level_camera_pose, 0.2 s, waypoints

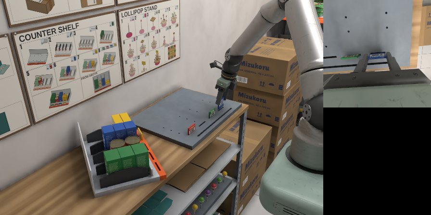R 257 620 1282, -16 98 13, 61 -1 79, 49. Base. Camera 688, -1 45 89, 100 3 0
R564655570484598513561499579049 B500500500

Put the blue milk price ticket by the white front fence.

R554643563482598510550500587042
